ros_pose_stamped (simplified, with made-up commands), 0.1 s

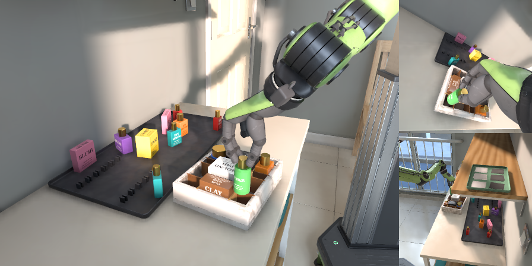R 408 -639 924, -3 2 -100, -65 -76 0, 12, tips 16 32 125, 24 59 125, 6 59 125, -10 43 56. Base. Camera 887 -689 1189, -91 -6 -41, -6 100 -1
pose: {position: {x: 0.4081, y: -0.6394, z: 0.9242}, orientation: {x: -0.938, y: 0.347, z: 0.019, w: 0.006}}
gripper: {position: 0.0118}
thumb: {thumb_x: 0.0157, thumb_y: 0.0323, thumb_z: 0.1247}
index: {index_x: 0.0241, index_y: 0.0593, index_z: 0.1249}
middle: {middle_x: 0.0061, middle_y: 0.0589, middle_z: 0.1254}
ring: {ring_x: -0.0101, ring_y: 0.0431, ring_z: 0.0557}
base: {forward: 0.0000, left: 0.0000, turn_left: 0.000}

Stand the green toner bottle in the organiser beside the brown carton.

pose: {position: {x: 0.4081, y: -0.6397, z: 0.9119}, orientation: {x: -0.942, y: 0.335, z: 0.019, w: 0.006}}
gripper: {position: 0.0000}
thumb: {thumb_x: 0.0158, thumb_y: 0.0444, thumb_z: 0.1214}
index: {index_x: 0.0232, index_y: 0.0546, index_z: 0.1234}
middle: {middle_x: 0.0060, middle_y: 0.0510, middle_z: 0.1214}
ring: {ring_x: -0.0101, ring_y: 0.0423, ring_z: 0.0564}
